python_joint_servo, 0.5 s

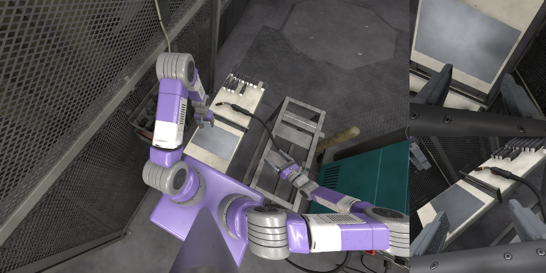R joints 61 61 14 111 62 44 12, 387 -207 230, 49 80 -36, 82 -56 -14, 94. L joints 5 50 -14 115 -5 13 3, 400 220 214, 1 -13 -99, -22 97 -13, 76. Torso joints 167. Camera 19 26 1092, 32 17 -93, 46 -89 0
right.servo_j([1.056, 1.073, 0.239, 1.939, 1.091, 0.772, 0.202])
right.gripper.move(0.094)
left.servo_j([0.089, 0.871, -0.250, 1.999, -0.082, 0.229, 0.057])
left.gripper.move(0.076)
torso.move(0.167)

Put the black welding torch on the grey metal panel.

left.servo_j([0.084, 0.909, -0.260, 1.920, -0.020, 0.274, 0.128])
